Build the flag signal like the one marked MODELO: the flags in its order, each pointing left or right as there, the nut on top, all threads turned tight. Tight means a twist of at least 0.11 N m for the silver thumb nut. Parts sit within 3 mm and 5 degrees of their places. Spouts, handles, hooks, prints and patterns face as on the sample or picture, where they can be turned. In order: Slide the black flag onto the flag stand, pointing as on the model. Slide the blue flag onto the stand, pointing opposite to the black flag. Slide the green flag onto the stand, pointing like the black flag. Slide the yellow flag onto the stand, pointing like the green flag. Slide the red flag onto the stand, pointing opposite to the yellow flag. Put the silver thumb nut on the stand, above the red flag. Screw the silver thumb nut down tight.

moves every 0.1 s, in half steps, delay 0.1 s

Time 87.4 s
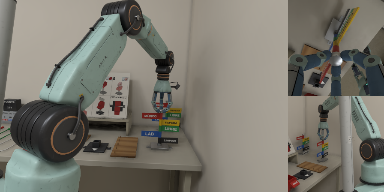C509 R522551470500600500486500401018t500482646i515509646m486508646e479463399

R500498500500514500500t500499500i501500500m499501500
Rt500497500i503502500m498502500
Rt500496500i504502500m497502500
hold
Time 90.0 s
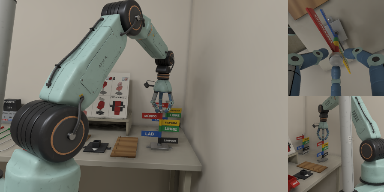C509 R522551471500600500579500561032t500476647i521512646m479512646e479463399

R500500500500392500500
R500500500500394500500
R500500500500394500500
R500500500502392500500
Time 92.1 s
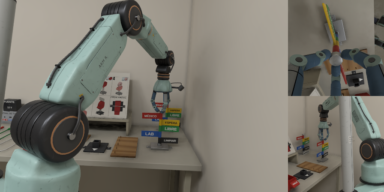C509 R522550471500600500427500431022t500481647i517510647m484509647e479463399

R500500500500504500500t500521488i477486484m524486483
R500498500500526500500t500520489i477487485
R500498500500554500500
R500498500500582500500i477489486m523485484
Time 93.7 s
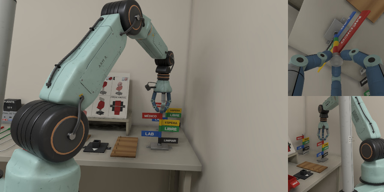C509 R522551470500600500506500600018t500484646i516509646m485509646e479463399

R502498498500608502500
R500498498500608502500
R500498498500608500500
R500498498498608500500
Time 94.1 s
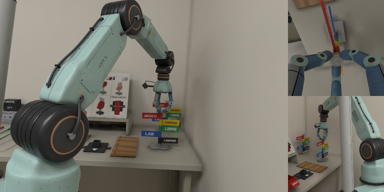C509 R522551470500600500576500566018t500484646i516509646m485509646e479463399

R500498498498608500500
R500498498500608500500
R500498498500608500500
R500498498500608500500
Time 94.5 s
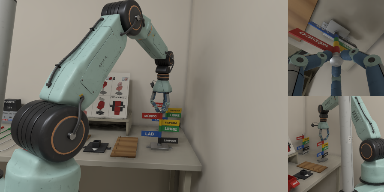C509 R522551471500600500600500490018t500484646i516509646m485509646e479463399

R500498498500608500500i476490485m522483483
R500498498500606500500
R500498498500606500500
R500498498500608500500
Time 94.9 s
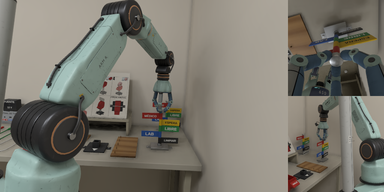C509 R522551471500600500562500421018t500483646i515509645m485509646e479463399

R500498498500606500500
R498498498500590500500
R498498498500570502500t500514493i482492490m518488489
R498498498500540502500t500505498i494497497m506496497
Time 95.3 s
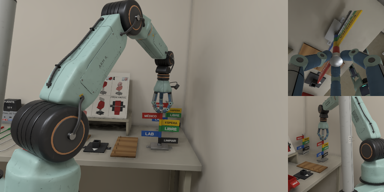C509 R522551471501600500492501400018t500483646i515509645m485508646e479463399

Rt500499500i501500500m499501500
R498498500t500497500i503502500m497501500
Rt500496500i503503500m496502500
hold
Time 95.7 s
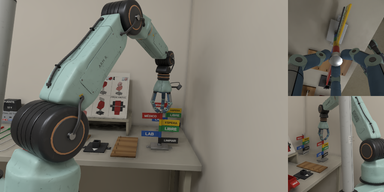C509 R522551471500600501474501403023t500481647i518509646m483509646e479463399

hold
Rt500498500m498501500
Ri501500501m499501500
Rt500498500i502500501m499501500
R500500500500496500500
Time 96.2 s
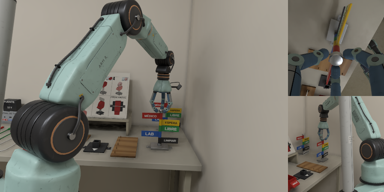C509 R522551471500600501475500403031t500477647i520512646m479511646e479463399

R500500500500476500500
R500500500500450498500m500501500
R500500500500426498500i500501500
R500500500500408500500
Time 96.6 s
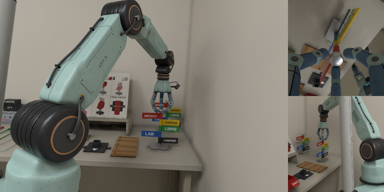C509 R522551471500600500500500400032t500476647i521512647m479512646e479463399

R502500500500402500500
R502500500500402500500
R500500500500402500500
R500500500500400500500
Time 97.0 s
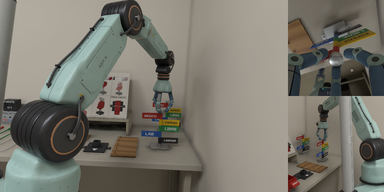C509 R522551471500600500567500426032t500476647i521512647m479512646e479463399

R500500500500400500500
R500500500500400500500
R500500500500400500500
R500500500500400500500
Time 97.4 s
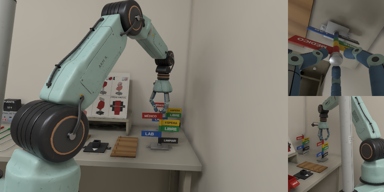C509 R522551471500600500600500491032t500476647i521512647m479512646e479463399

R500500500500400500500
R500500500500400500500
R500500500502400500500
R500500500502402500500
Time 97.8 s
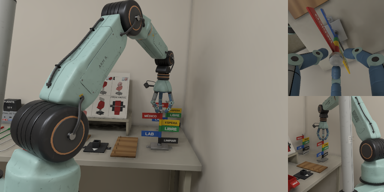C509 R522551471500600500579500562032t500476647i521512647m479512646e479463399

R500500498500400500500
R500500500500400500500
R500500500500402500500
R500500500500402500500t500505500i496497500m504497500
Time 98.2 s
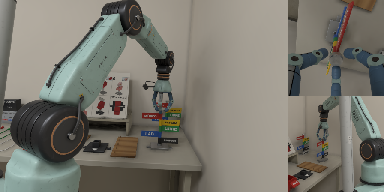C509 R522551471500600500516500599032t500476647i521512647m479512646e479463399

R500500500500416500500
R500500500500436500500t500505500i496497500
R500500500500464500500t500505500i496497500m504498500
Rt500505500i499500500m504498500
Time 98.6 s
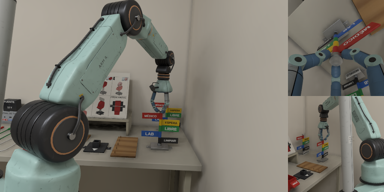C509 R522551471500600500461500592024t500481647i517510647m482510647e479463399

Rt500503499i495497498m504498498
R500500500500500498500t500510494i486492492m514492492
Rt500514492i481488489m518489489
R500498500500500500500m517490490
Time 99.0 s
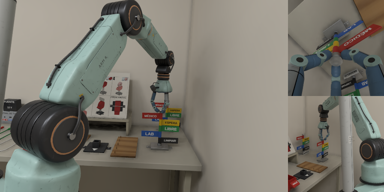C509 R522551471500600500459500591020t500483646i516509646m484509646e479463399

Ri483490490
R500498500500504500500
R500498500500526500500m517491490
R500498500500552500500
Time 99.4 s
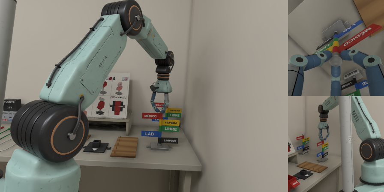C509 R522551471500600500462500593019t500483646i515509646m484509646e479463399

R500498500500578500500
R500498500500594500500
R500498500500602500500t500515493i481489489m518489489
R500498500500604500500t500517491i479488487m520487487
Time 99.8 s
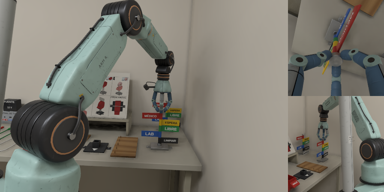C509 R522551471500600500522500598019t500483646i516509646m485509646e479463399

R498498500500604500500t500519490i476487485m522486485
R498498500500604500500
R500498500500604500500m523485485
R500498500500598500500
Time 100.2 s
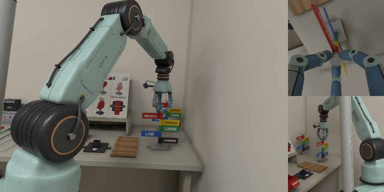C509 R522551471500600500584500554019t500483646i515509646m485509646e479463399

R500496500500578500500
R498496500500556502500
R498498500500544502500t500516491i479488487m520487487
R500498500500542500500t500514493i482489490m517488490
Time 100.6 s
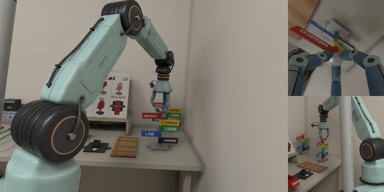C509 R522551471500600500600500503019t500483646i515509646m485509646e479463399

R498496500500542500500t500513494i484490491m516489491
R498496500500542500500
R500498502500542500500t500514493i482490489m517488489
R498498502500542500500t500516491i479489487m519486487
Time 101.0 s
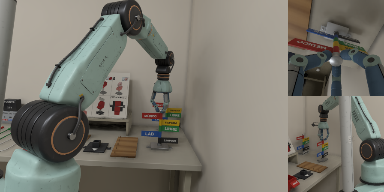C509 R522551471500600500596500472019t500483646i516508646m485510646e479463399

R498498502500542500500t500518490i477488485m520484485
R500498502500542500500t500519490i475487484m521483485
R500496502500542500500i475488484m520482485
R500496502500542500500
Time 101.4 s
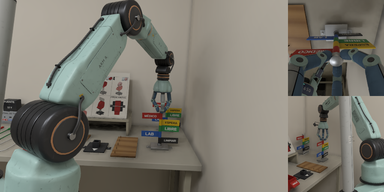C509 R522551471500600500582500443018t500483646i516507646m487511646e479463399

R500498502500532500500
R500496502500520500500i474490484m518480485
R500500500500500500500
Ri473491484m517479485
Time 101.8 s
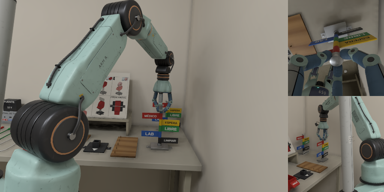C509 R522551471500600500570500428018t500483646i516507646m487512645e479463399

R500500500500496500500
hold
Rm517478485
Rt500517491i477490486m518483486
Rt500508496i488496495m508492495
Rt500499500i501500500m500501500
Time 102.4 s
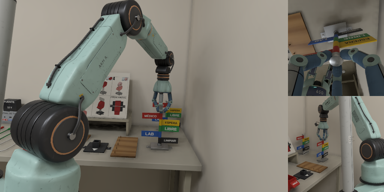C509 R522551471500600500572500431019t500483646i517507646m487511646e479463399

Rt500497500i502501500m498501500
Rt500496500i503502500m496502500
Rt500494500i504504500m494501500
Rm493500500
Ri502503500m496500501
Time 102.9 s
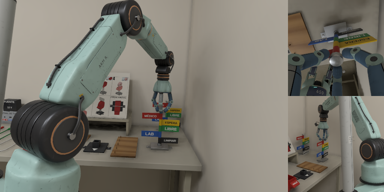C509 R522551471500600500572500431029t500477646i521510646m482513646e479463399

Rt500497500i502502500m496501501
R500488500t500487500i511507500m488506501
R500474500
R496454492504500498500
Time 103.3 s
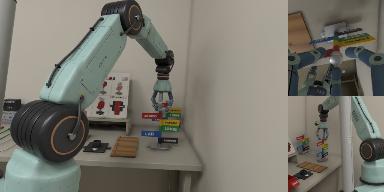C509 R522549471500600500572500431046t500468646i527515647m473516647e479463399

R489438482510500494500
R478434467518500489500
R470440451525500485500
R468454447527500483500
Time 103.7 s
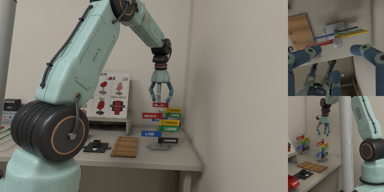C509 R519537466506599510572502431059t500463646i533518647m467519647e473455390

R470468449525500485500
R478482463520500489500
R485488475514500491500
R491494486
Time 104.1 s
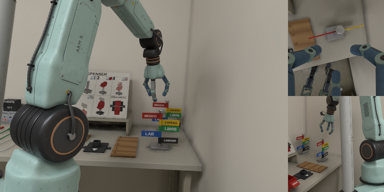C509 R513530457517595527573507432059t500462646i533518647m467519647e461445370

R498498494502500500500
hold
hold
hold
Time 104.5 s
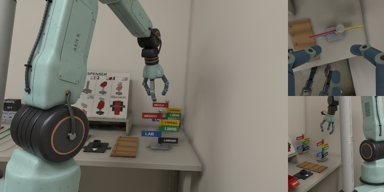C509 R513530456518594529573508432059t500462646i533518647m467519647e459443366

hold
hold
hold
hold
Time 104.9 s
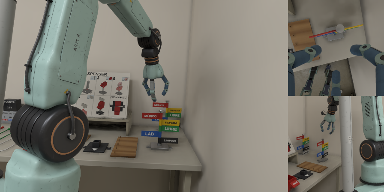C509 R513530456518594529573507432059t500462646i533518647m467519647e459444366

hold
hold
hold
hold
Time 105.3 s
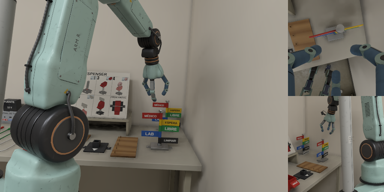C509 R513530456518594529573507432059t500462646i533518647m467519647e459444366

done
